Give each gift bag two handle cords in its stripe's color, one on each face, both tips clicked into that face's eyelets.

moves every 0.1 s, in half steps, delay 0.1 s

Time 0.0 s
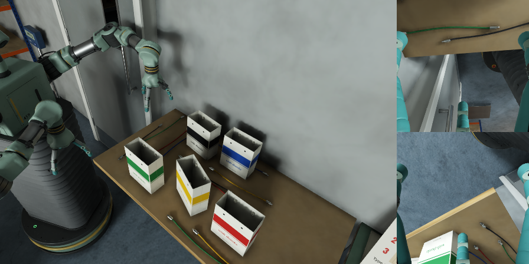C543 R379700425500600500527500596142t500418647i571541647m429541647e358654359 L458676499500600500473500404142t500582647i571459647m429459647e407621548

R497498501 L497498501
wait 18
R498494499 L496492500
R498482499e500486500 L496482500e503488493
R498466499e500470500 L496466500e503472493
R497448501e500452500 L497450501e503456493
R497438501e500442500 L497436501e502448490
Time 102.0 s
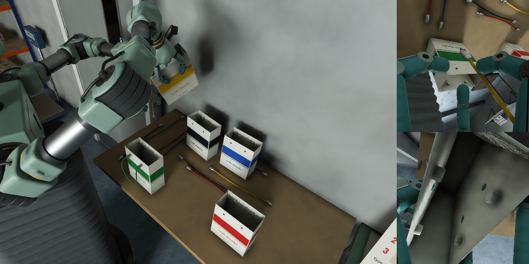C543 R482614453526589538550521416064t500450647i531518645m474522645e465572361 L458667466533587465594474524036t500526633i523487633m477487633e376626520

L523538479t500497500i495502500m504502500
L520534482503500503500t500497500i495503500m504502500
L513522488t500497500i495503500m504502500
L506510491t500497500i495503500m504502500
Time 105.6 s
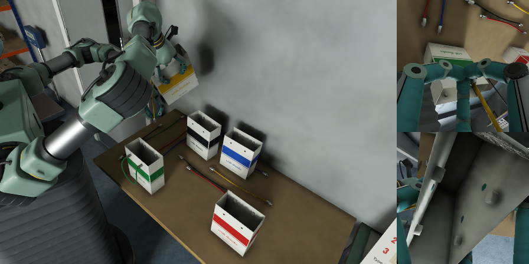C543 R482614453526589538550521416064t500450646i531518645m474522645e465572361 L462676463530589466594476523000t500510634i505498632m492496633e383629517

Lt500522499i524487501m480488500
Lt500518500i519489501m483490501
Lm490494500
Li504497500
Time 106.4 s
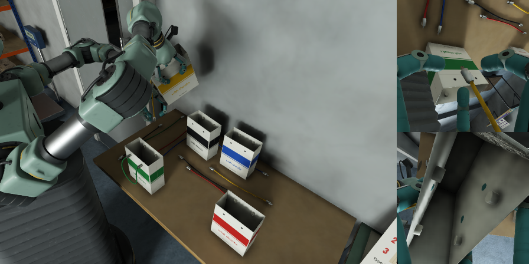C543 R482614453526589538550521416064t500450646i531518645m474522645e465572361 L462676463530589466594476523050t500533633i529484633m471484633e383629517

hold
L496494499
L494490500
L490482504499500497500
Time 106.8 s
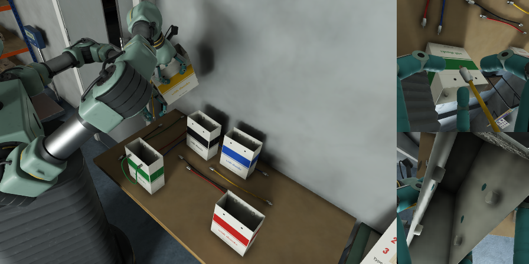C543 R482614453526589538550521416064t500450646i531518645m474522645e465572361 L462676463530589466594476523048t500532633i528484633m472484633e383629517

L484474507499498497500
L481466510497498497500
L477462510497498497500
L476462512
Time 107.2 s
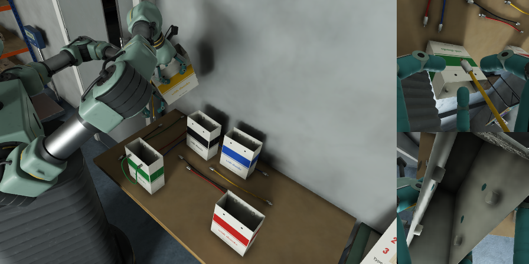C543 R482614453526589538550521416064t500450646i531518645m474522645e465572361 L460671465532588465594475524048t500532633i528484633m472484633e380628518

L476464512499498497500
L478464511499498497500
L484470509499498497500
L488478504
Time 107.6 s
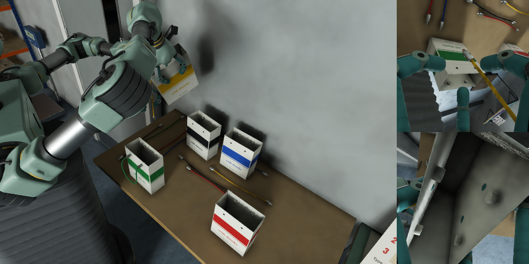C543 R482614453526589538550521416064t500450646i531518645m474522645e465572361 L456665467534587465593474525048t500532633i528484633m472484633e375625520

hold
L496494499
hold
Lt500496500i497502500m504502500
Lt500497499i496502498m504502498
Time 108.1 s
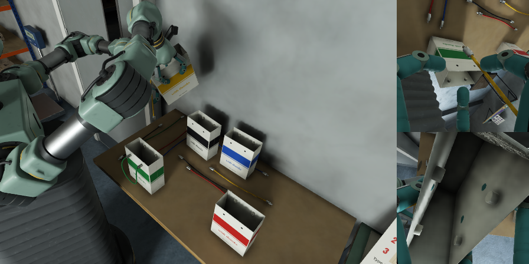C543 R482614453526589538550521416064t500450646i531518645m474522645e465572361 L455664468535587464593474526048t500532633i528484633m472484633e373624521

Lt500492497i488507494m512507494
Lt500501500i497501499m503501499
Lt500500501i502499502m499499502
hold
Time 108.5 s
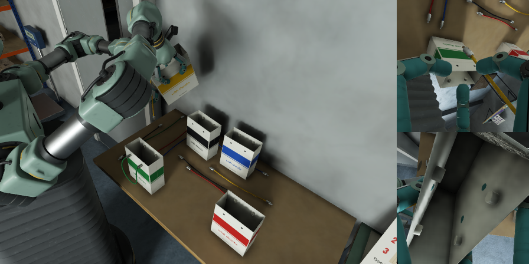C543 R482614453526589538550521416064t500450646i531518645m474522645e465572361 L455664468535587464593474526032t500526631i520489629m480489629e373624521

hold
hold
L502502494
L506508491
L513520484501500503500
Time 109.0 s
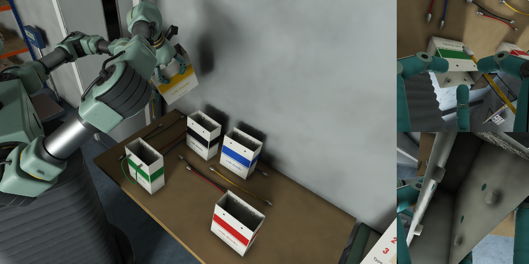C543 R482614453526589538550521416064t500450646i531518645m474522645e465572361 L455664468535587464593474526040t500528633i524486632m476486633e373625521

L519530480t500495500i497502500m503502500
L525538476502502505500t500494500i496502500m504503500
L527540476502502505500i496502500m504503500
L525538476502502505500t500497500i496502500m504502500
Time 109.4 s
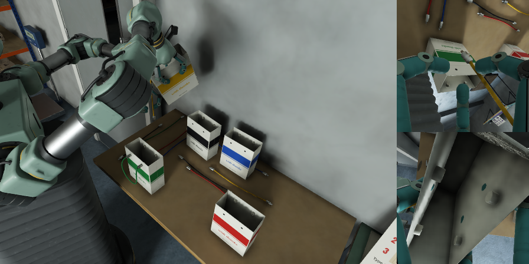C543 R482614453526589538550521416064t500450646i531518645m474522645e465572361 L458669466533588465593475525034t500524633i522487632m478488633e377627519

L522534478503500503500t500497500i496502500m504502500
L513522484i496502500m504502500
L506510490502500501500t500497500i496502500m504502500
Lt500496500i496503500m504502500
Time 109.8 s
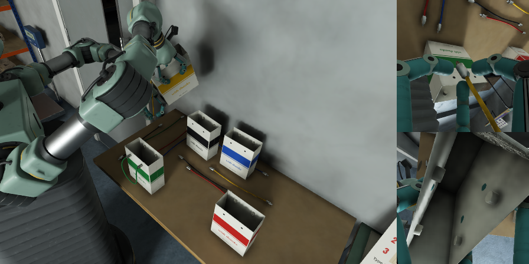C543 R483614453526589538550521416064t500450646i531518645m474522645e465572361 L462675462530589466594477524025t500520633i518490632m483490633e383629517

L499500497t500496500i496503500m504503500
L499498497t500496500i496503500m504503500
Lt500496500i496502500m504503500
Lt500496500i496502500m505502500
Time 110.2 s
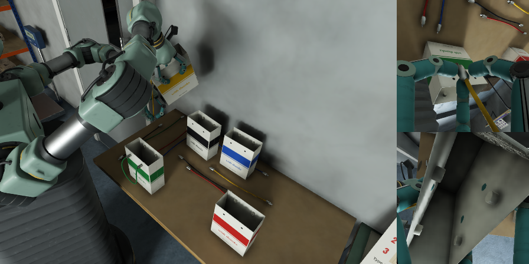C543 R482614453526589538550521416064t500450646i531518645m474522645e465572361 L463676462530589466594477524014t500516633i513493633m487493633e384629517

Lt500500499i495502500m501500500
Lt500499499i499500499m502501499
Lt500493495i491505493m510506492
Lt500486490i484509485m518511484
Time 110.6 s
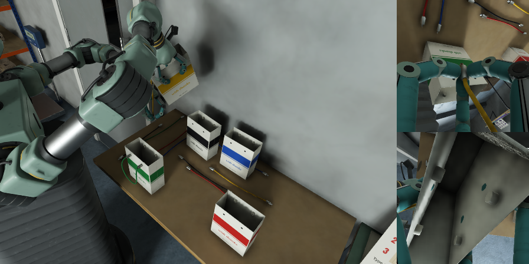C543 R483614453526589538550521416064t500450646i531518645m474522645e465572361 L463676462530589466594477524010t500514633i510494633m489494634e384629517

Lt500487491
Lt500489493i485509487m515510487
hold
hold
L493490506500504496500
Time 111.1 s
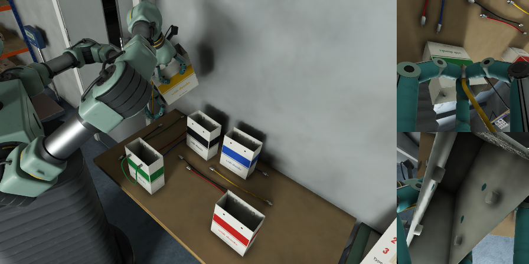C543 R482614453526589538550521416064t500450646i531518645m474522645e465572361 L463676462530589466594477524007t500512632i509494632m491494632e384629517

L488480519499512491500
L477460542499522482500
L468442563498534473500
L462424579500544463500
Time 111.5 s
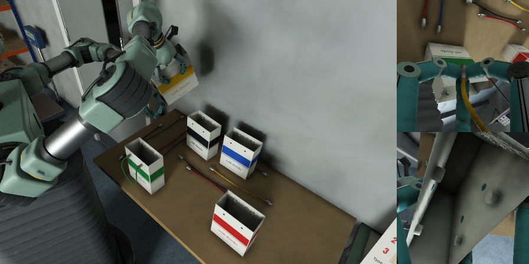C543 R483614453526589538550522416064t500450646i531518645m474522645e465572361 L461673465532588464595473519007t500512632i509494632m491495632e380629518

L461410586502552453500t500488492i484510485m516511485
L472400575503558445500t500486491i482511483m518512483
L486392557506562438500t500485489i480512480m520513480
L505388536511566429500t500484488i480513479m521513479
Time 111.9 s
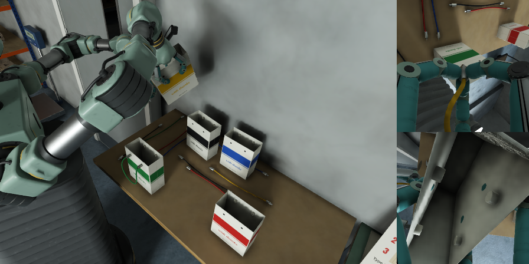C543 R482614453526589538550521416064t500450646i531518645m474522645e465572361 L456659479541578453586450492007t500512632i509494632m491495632e364628524

L517384522516566422500t500483487i479513479m522513478
L524380514519562419500
L524380510523558416500
L525382508523552416500
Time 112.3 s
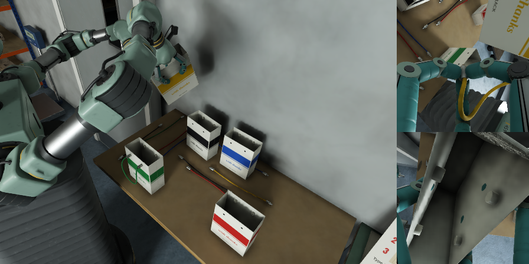C543 R483614453526589538550521416064t500450646i531518645m474522645e465572360 L458639485551562440548422460007t500512632i510494632m491494632e361627524

L528390500525546417500
L532398489524538425500
L538408474523532432500
L542418461522526440500
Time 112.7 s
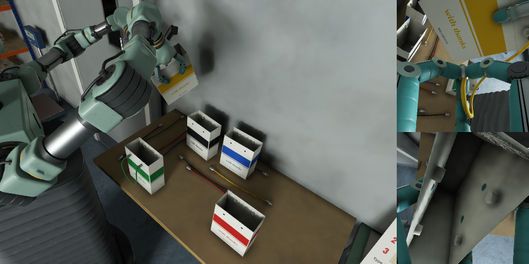C543 R482614453526589538550521416064t500450646i531518645m474522645e465572361 L463619485559544432494418442007t500512632i510494632m491494632e366626523

L545426453520522445500
L544432451519518452500
L538438453518514455500
Ri500493499m499494499 L530450463514510465500
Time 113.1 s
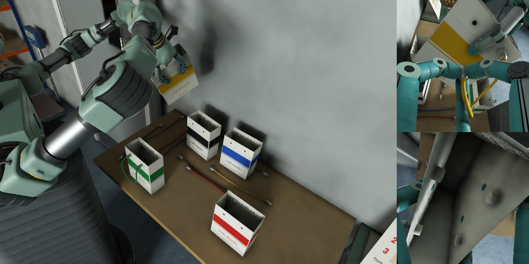C543 R483614453526589538550521416064t500450646i531518645m474522645e465572360 L471606479561532428460434437007t500512632i510494632m491494632e375625520

L519464473509506473500
L510478485
hold
L500496496501500498500
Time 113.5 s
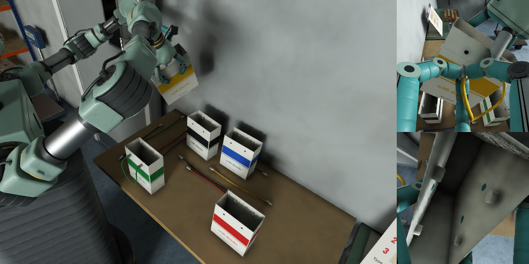C543 R482614453526589538550521416064t500450646i531518645m474522644e465572361 L475599474563526427446447435007t500512632i510494632m491494632e380624518

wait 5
L499498493
hold
hold
hold
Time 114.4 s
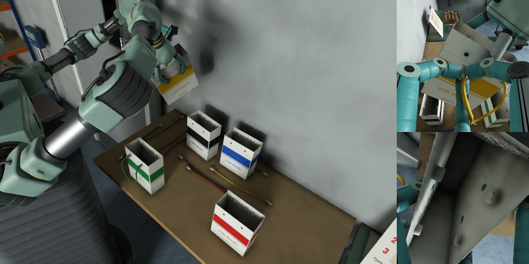C543 R482614453526589538550521416064t500450646i531518645m474522644e465572361 L475599474563526427445447435007t500512632i510494632m491494632e381624518

hold
hold
hold
hold
Rm499495500
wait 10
L500498494500502500500
L502498490500506500500
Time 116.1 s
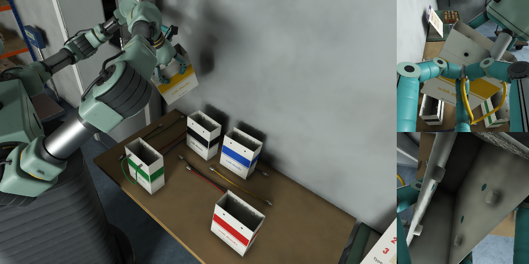C543 R482614453526589538550521416064t500450646i531518645m474522644e465572361 L475599474563526427445447435007t500512632i510494632m491494632e381624518

L506498485497510501500
L510498480494512500500
L512500477492514499500
L512502477493514497500
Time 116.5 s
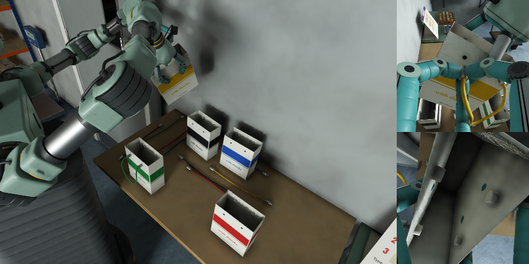C543 R482614453526589538550521416064t500450646i531518645m474522644e465572361 L477599472558524423442446439007t500512632i510494632m491494632e383624517

L509500482496512499500
L506498485498508499500
L505498487
L503498486
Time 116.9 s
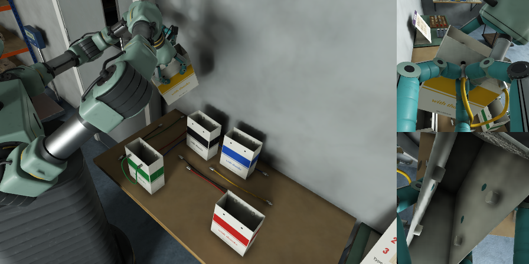C543 R483614453526589538550521416064t500450646i531518645m474522644e465572361 L478599469553522418438445445007t500512632i510495632m491494632e387625514

L503500486
hold
L501498492
hold
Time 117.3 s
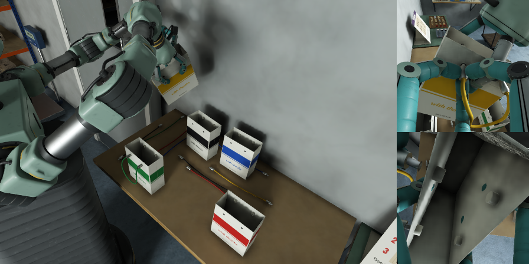C543 R482614453526589538550522416064t500451646i531518645m474522644e465572360 L479600468553521418438445445007t500512632i510495632m491494632e388625514

hold
L498498495
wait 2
R499496497500498500500 L499498493
R500496496499496497500 L502498490
R501496496497492497500 L506500485
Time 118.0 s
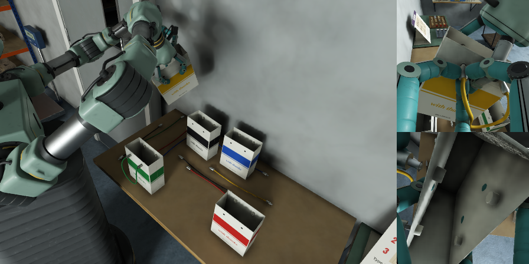C543 R482614453526589538550522416064t500451646i531518645m474522644e465572360 L479600468553521418438445445007t500512632i510495632m491494632e389625514

R504496495496490494500 L508502480
R506494496494486493500 L510502476
R505494498495484491500 L510504474
R503492497495484491500t500512498i501489499m501493500 L514504471
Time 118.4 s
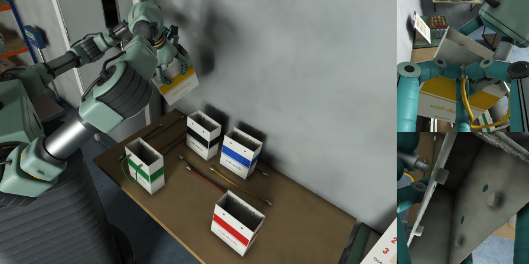C543 R484614453526589538555519418065t500452646i530521645m473523645e465572360 L480600466554521418438445445007t500512632i510494632m491494632e390626513

R503494499495484491500 L515506469
R500492500494488493500i501486499m504492499 L514504471
R497494501496490494500 L511504472
L508504475
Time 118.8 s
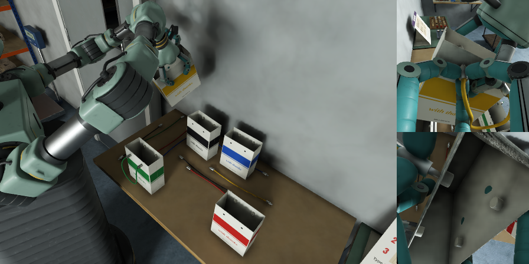C543 R486614452527589538561515422066t500453646i530524645m471524645e465572360 L482600464554521419438445444007t500512632i510494632m491494632e391626512

Rt500509499i500484498m506492498
Rt500508500i495490499m506489498
hold
L504504480
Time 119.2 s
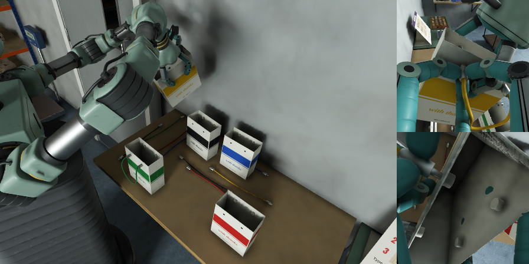C543 R486614452527589538562514423067t500454646i530525645m470525645e465572359 L483600463554521419438445444007t500512631i510494631m491494632e392626512

Ri498487499
hold
Ri500486499m508490498
hold
Ri501485499m508491498
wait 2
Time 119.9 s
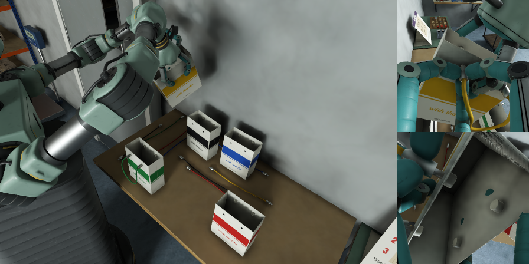C543 R486613452527589538562514423067t500454646i528527645m469525645e465572359 L483600463554521419438445444007t500512631i510494631m491494632e392626512

hold
Ri501483499 L504504478
L505504476
L506506474
Ri498488499m507489498 L506506474
L506506474
hold
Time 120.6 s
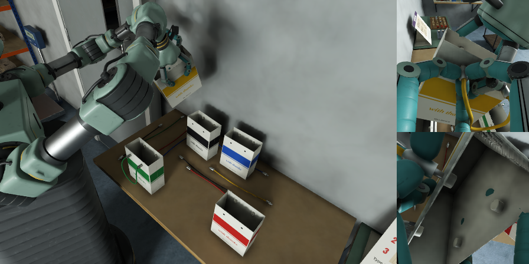C543 R486614452527589538562514423067t500454646i528527645m469525645e466572359 L483600463554521419438445444007t500512631i510494631m491494632e392626512

L502504479
L500502485
R486494507498500499500 L494500493
R486494507498502499500 L488498502
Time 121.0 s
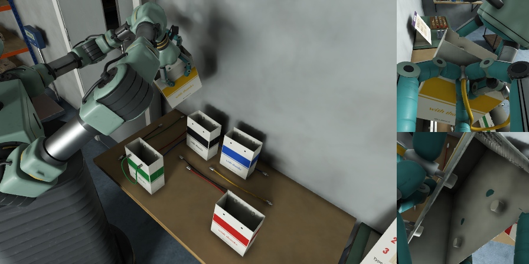C543 R486614452527588538562514423067t500455646i527528645m468525645e466572359 L483601462554521419438445444007t500512631i510494631m491494632e392626512

R485494505499506502500 L484496509
R488496504499506502500 L481494514
L483494515
R494498498500504500500i498493499m505493499 L487494512
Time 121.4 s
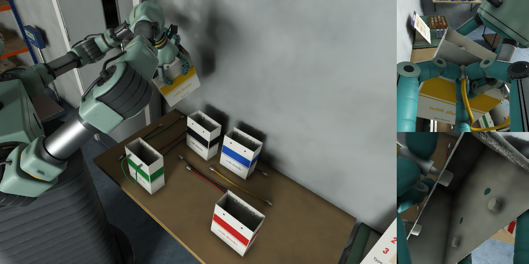C543 R484613453526589538560516421066t500452647i528524645m470522645e465572360 L481600465554522418438445445007t500512632i510494632m491494632e390626513

Lt500486490i481511484m518511483
Ri496497499m502493499 Lt500487491i483510485m517511485
R500498494 Lt500485489i481511482m519512482
Lt500483488i479512480m521513480
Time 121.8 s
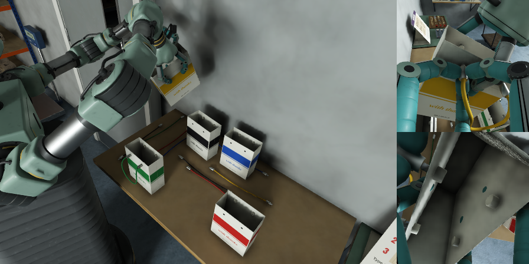C543 R484613453527589537559516421064t500450647i528521645m472521645e464572361 L480600466553521418438445445007t500512632i510495632m491494632e389626513

R500498496 Lt500483487i478513479m522514478
Ri498498499m501492499 Li478512479m522513478
Lt500491492i486508486m513509486
Lt500507498i504498496m496499496
Ri499493499m505493498 Lt500518502i516491500m483491500
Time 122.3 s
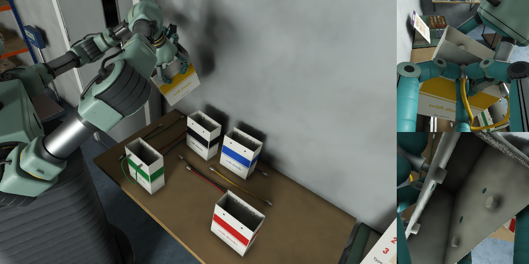C543 R484613453527589537559515420064t500450647i527522645m471521645e464572361 L480600466553521418438445445007t500512632i510494632m491494632e389626513

L496496499t500520502i519489502m480489502
Li516490503
R498498495502500501500 Lt500505500i507496501m493496501
hold
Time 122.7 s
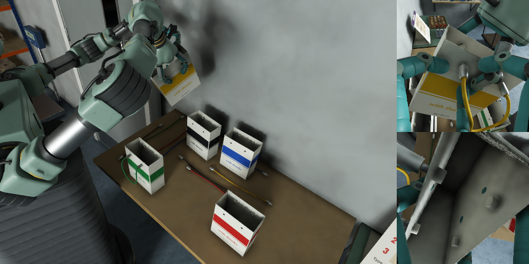C543 R484613453527589537559515420064t500450647i527521645m472521644e464572361 L480600467553521418438445445045t500532633i526485632m474485633e389626513

Ri497495499m503492499
R499496497
hold
L496498499
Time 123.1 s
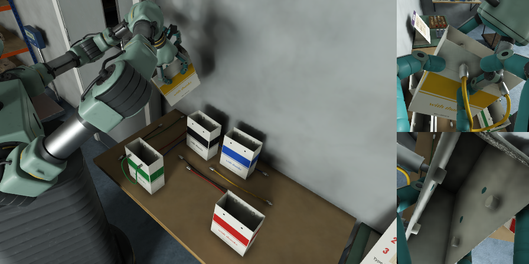C543 R484613453527589538558516420063t500450647i527521645m472521644e465572361 L480600467553522418438445445048t500532633i528484633m472484633e389626513

L493496501
R498498495 L483494515
R501498492 L474492528
R507502481 L459494542505500498500
